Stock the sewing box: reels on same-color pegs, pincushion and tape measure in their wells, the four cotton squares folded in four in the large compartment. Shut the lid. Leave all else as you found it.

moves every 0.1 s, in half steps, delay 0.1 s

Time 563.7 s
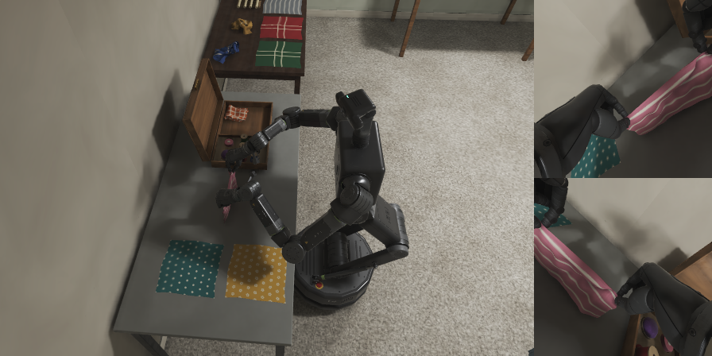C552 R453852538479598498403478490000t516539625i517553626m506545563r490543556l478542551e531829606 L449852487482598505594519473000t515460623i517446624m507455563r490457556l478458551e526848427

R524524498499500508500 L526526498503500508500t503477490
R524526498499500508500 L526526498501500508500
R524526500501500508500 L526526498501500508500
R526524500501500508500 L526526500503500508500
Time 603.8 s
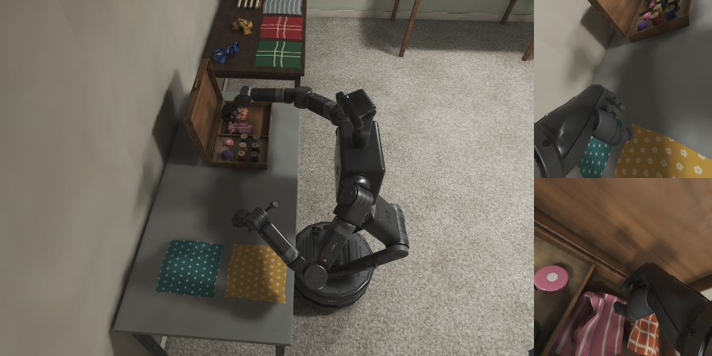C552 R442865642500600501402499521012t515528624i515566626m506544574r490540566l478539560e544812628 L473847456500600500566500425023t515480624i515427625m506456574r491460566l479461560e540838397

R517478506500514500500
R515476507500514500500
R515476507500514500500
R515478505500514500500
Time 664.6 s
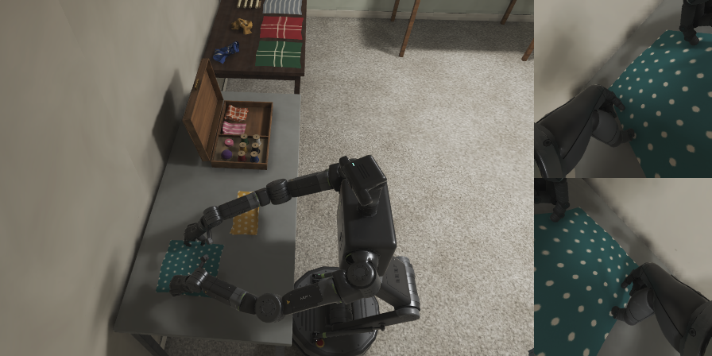C552 R413882453500600500400500491026t515519624i515576625m506544574r490540566l479539560e510827487 L407882400500600500596501472026t514481624i515425625m507456574r490460566l479461560e500821359

R504512502 L504510502
L502510500
L502510500
Rt501499501 Lt502501500
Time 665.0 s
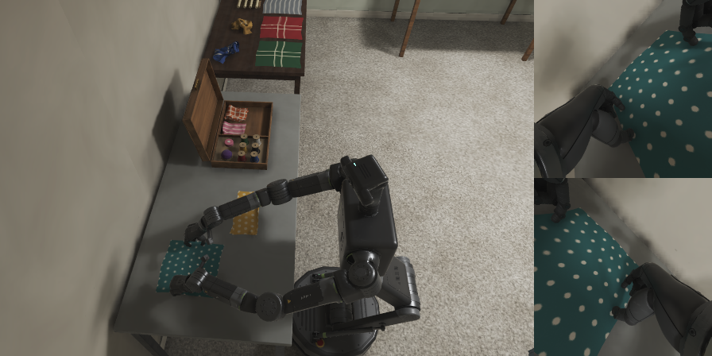C552 R413882453500600500400500491026t514519624i515576625m506544574r490540566l479539560e510826486 L407882401500600500596501472026t514481624i515425625m507456574r490460566l479461560e500821360

Rt501498501
Ri500499501 Lt502501501
Rt502498501
Li500499501
R504512504 Lt503501501
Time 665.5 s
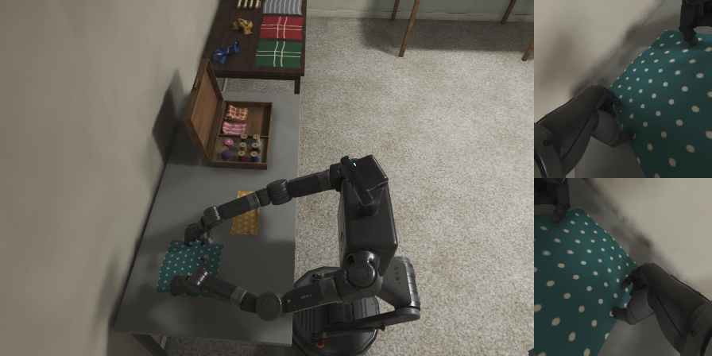C552 R413881453500600499400500491026t514519625i515575626m506544574r490540566l479539560e509826486 L407882400500600500596500472026t514482624i515425626m507456574r490460566l479461560e500821360

Ri500501500
Rt502498500
Li500500499
Rt501506500i500493500
Rt501505500i500494500 Lt503501500
R504510504t501506500i500493500
Rt501506499i500492499
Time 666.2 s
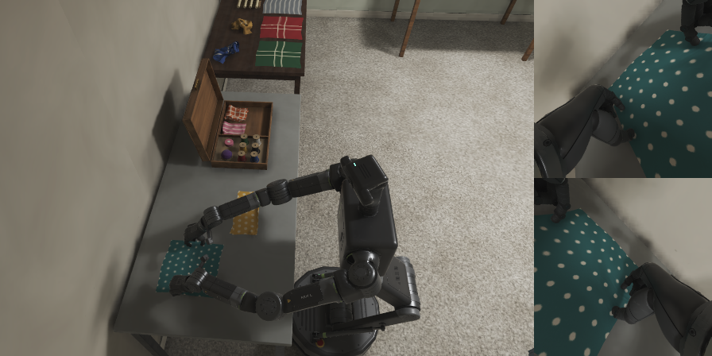C552 R413881453500600499400500491022t514521625i515570626m506544574r490540566l479539560e509826486 L407882400500600500596500472026t515481624i515425625m507456574r490460566l479461560e500821360

Rt500506500
Rt500505500i500493500
Ri500495500
Rt501506500i501495500
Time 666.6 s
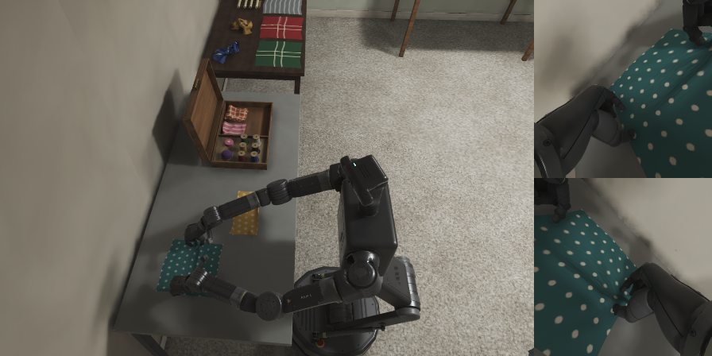C552 R413881453500600499400500491014t515525625i515563626m506544574r490540566l479539560e509826486 L407882400500600500596500472026t515481624i515425625m507456574r490460566l479461560e500821360

Rt500506500i501493500
Rt501502500
Rt500501499i500494500
Ri500493499
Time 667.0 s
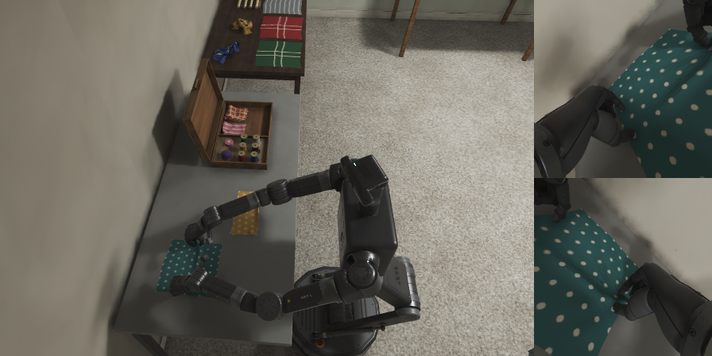C552 R413881453500600499400500491009t515526625i516557626m506544574r490540566l479539560e509826486 L407882400500600500596500472026t515482624i515425625m507456574r490460566l479461560e500821360

R502510504i501493499
Ri501493498
Ri501493498
Rt501507499i501494498
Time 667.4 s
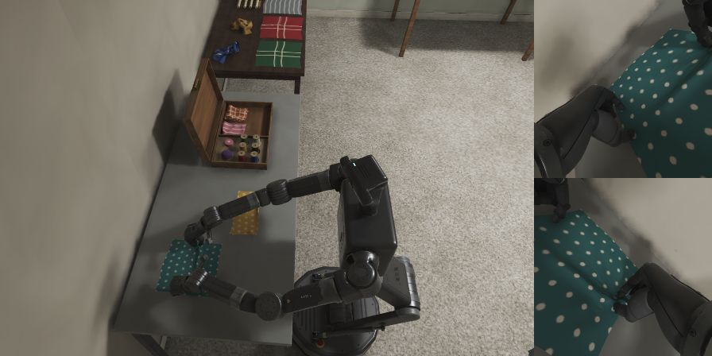C552 R413882453500600499400500491004t515528624i517550625m506544574r490540566l479539560e510827486 L407882400500600500596500472026t515482624i515425625m507456574r490460566l479461560e500821360

Rt502516496i503486494m500500498r500500498l501501498 L504510502500500500500
R502510504t503526491i505478488m500500497r500500497
Rt503526490i505477487m500500497l501500497
Rm500500497r500500497l500500497
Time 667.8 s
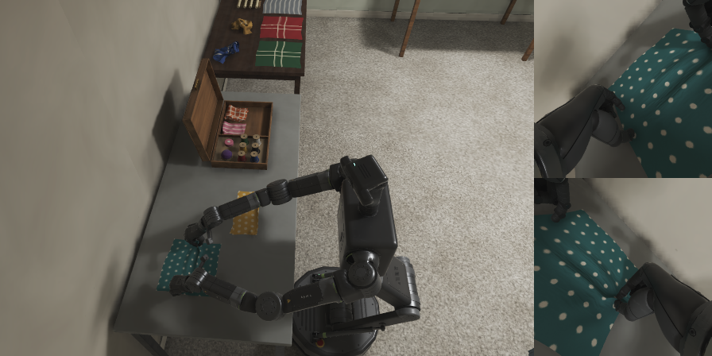C552 R413882453500600500400500491000t516533623i518546624m506544572r490540564l479540558e510826486 L407882400500600500596500472026t515482624i515425625m507456574r490460566l479461560e500821360

Rm500500497r500500497
Ri505477487m500500497r500500497l500500498
R502510504t503526490i505476486m500500497r500500497l500501498
Rm500500497l500501498
